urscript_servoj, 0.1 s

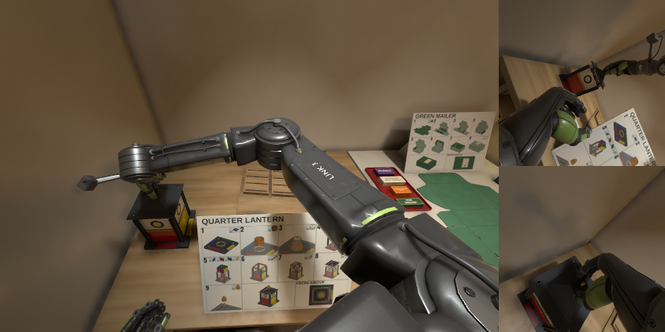R joints 89 7 -96 79 52 -73 80, 573 59 229, 3 2 -100, 100 2 3, 20, tips 15 31 124, 24 65 125, 6 67 125, -10 43 56, -22 42 51. L joints -49 11 -4 125 118 -21 -12, 273 100 151, 42 -90 8, -88 -39 26, 26, tips 15 -27 124, 21 -67 125, 4 -67 126, -12 -68 122, -27 -70 109. Torso joints 463. Base. Camera 97 -37 679, 67 -34 -66, -45 -89 0
servoj([1.5557, 0.1146, -1.6792, 1.3860, 0.9144, -1.2684, 1.3972]) # right
rq_move(202) # right
set_thumb([0.015, 0.031, 0.124]) # right
set_index([0.024, 0.065, 0.125]) # right
set_middle([0.006, 0.067, 0.125]) # right
set_ring([-0.010, 0.043, 0.056]) # right
set_little([-0.022, 0.042, 0.051]) # right
servoj([-0.8481, 0.1935, -0.0697, 2.1838, 2.0573, -0.3706, -0.2058]) # left
rq_move(187) # left
set_thumb([0.015, -0.027, 0.124]) # left
set_index([0.021, -0.067, 0.125]) # left
set_middle([0.004, -0.067, 0.126]) # left
set_ring([-0.012, -0.068, 0.122]) # left
set_little([-0.027, -0.070, 0.109]) # left
set_torso([0.463])
set_base([0.000, 0.000, 0.0000])

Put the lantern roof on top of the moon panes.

servoj([1.5570, 0.1050, -1.6801, 1.3750, 0.9202, -1.2801, 1.3968]) # right
rq_move(241) # right
set_thumb([0.016, 0.052, 0.117]) # right
set_index([0.022, 0.054, 0.121]) # right
set_middle([0.006, 0.056, 0.121]) # right
set_little([-0.021, 0.041, 0.052]) # right
set_index([0.021, -0.067, 0.126]) # left
set_ring([-0.012, -0.067, 0.122]) # left
set_base([0.000, 0.000, -0.0001])
